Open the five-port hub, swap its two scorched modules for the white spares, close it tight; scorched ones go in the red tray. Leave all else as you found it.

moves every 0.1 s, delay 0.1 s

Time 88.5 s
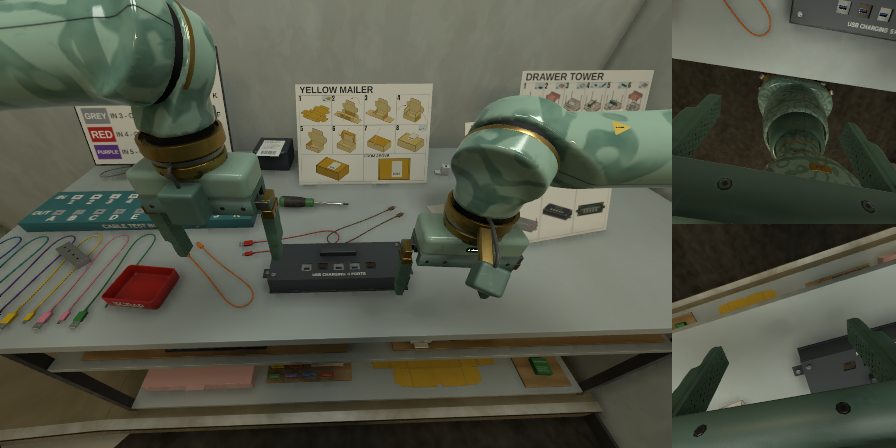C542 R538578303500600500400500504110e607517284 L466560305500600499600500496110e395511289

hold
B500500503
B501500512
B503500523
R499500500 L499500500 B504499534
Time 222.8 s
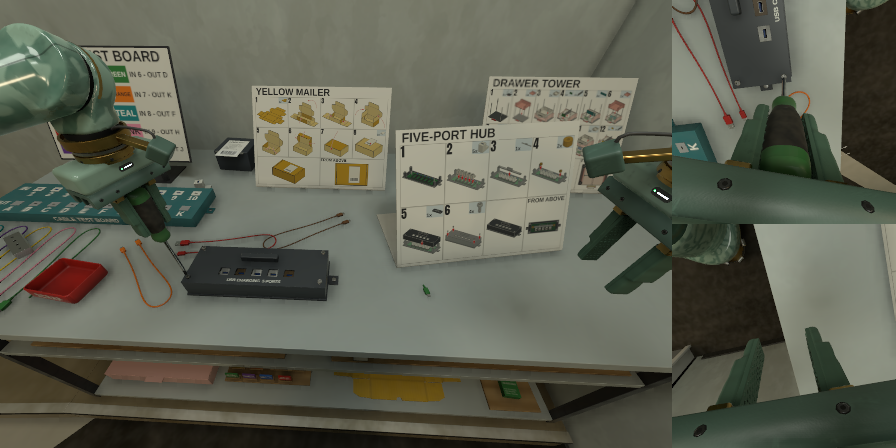C542 R581561299500600500505500600039e633524251 L426569327500600500452500412029e376527276

L500500499500554500500
L500499499500554500500
L500499499499554501500
L501499500499555501500
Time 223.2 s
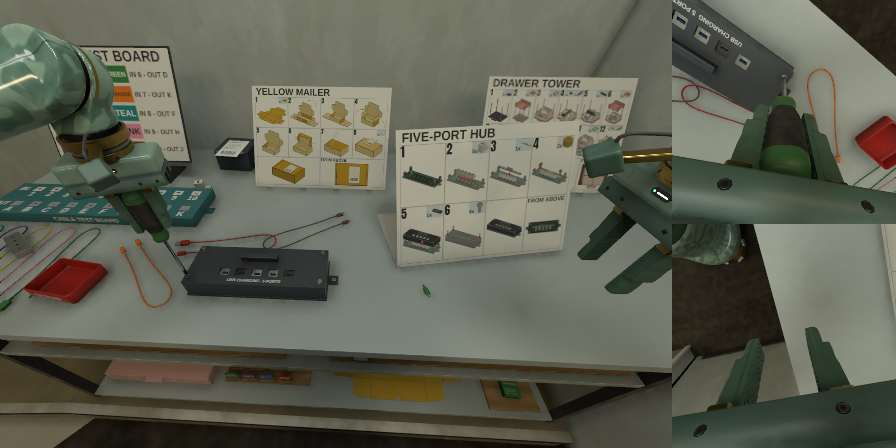C542 R581561299500600500505500600039e633524251 L426569327500600500403500476029e376532276

L501499500500554500500
L500500499500554500500
L500500499499555500500e501507502
L500499500499554500500e501501501
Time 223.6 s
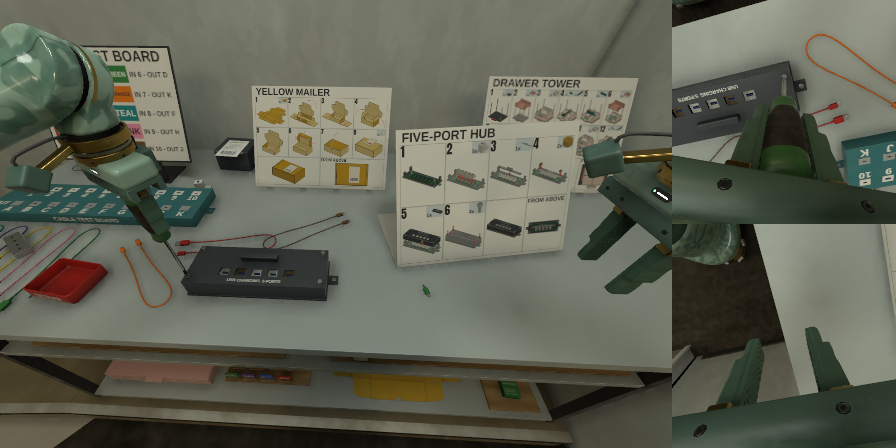C542 R581561299500600500505500600039e633524251 L426569327500600500418500557029e377537278

L500499500499554500500
L500499499500550500500e501506501
L500500499500531500500
hold
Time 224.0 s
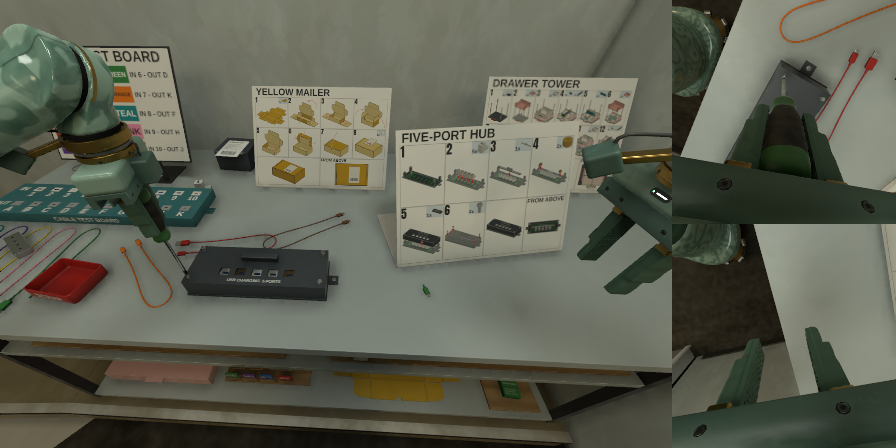C542 R581561299500600500505500600039e633524251 L426569327500600500479500598029e378539279

L500500500500502500500
hold
L500499499
hold
L500501499
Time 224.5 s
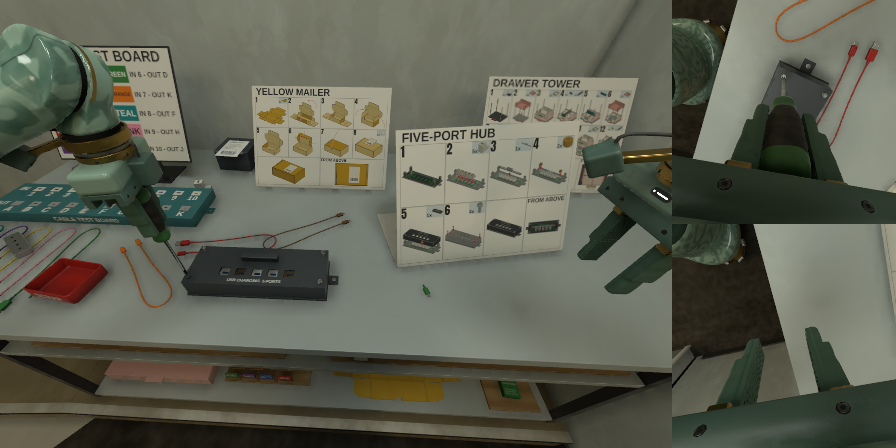C542 R581561299500600500505500600039e633524251 L426569327500600500484500599029e378539279

L501503499
L501505500
L500506500500496500500
L500504499500476500500
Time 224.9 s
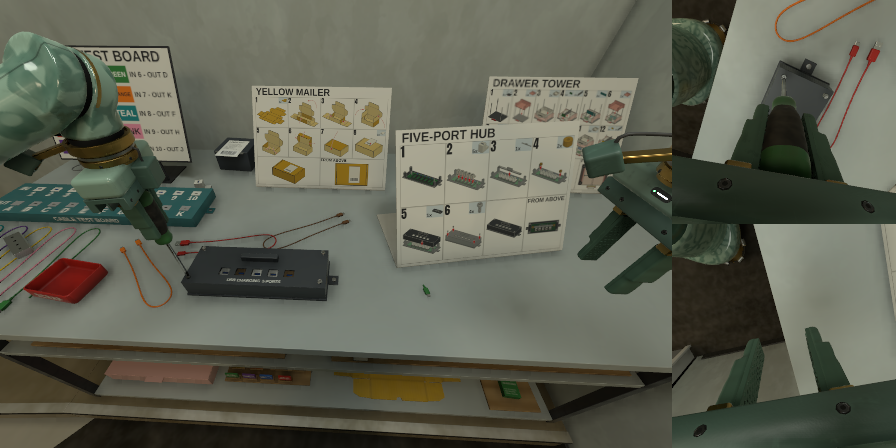C542 R581561299500600500505500600039e633524251 L426571327500600500483500599029e378540279

L500502499501456500500
L499502499500447500500
L499502500500444499500
L499502500500444500500
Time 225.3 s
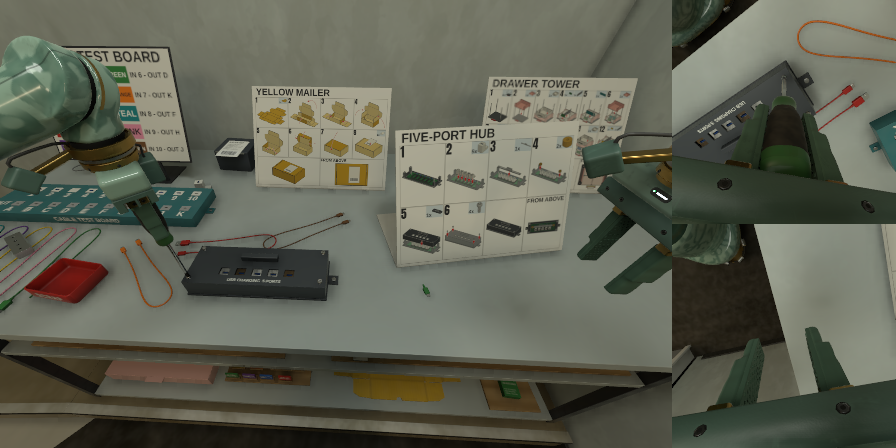C542 R581561299500600500505500600039e633524252 L426571327500600501426500567029e377537278

L500502499500445500500
L500502499500444500500
L500502499500444500500
L500502499500444499500
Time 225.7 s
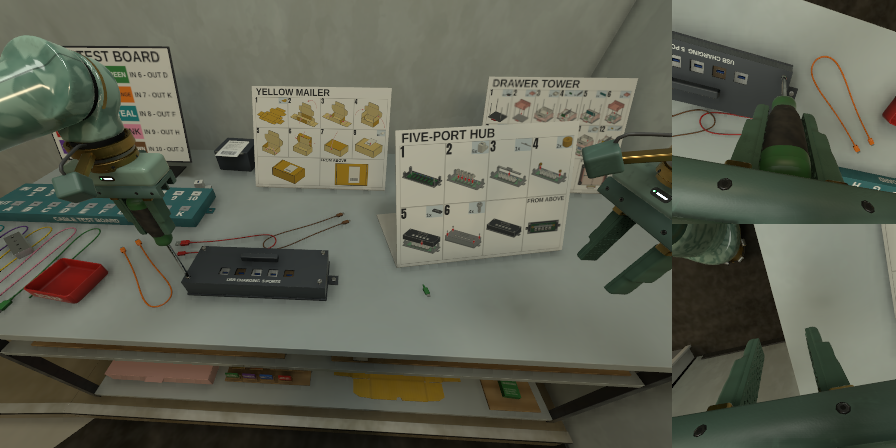C542 R581561299500600500505500600039e633524252 L426571327499600501401499488029e376532276

L500502499500445499500
L500502499500444499500
L500502499500444499500
L501502499500445499500
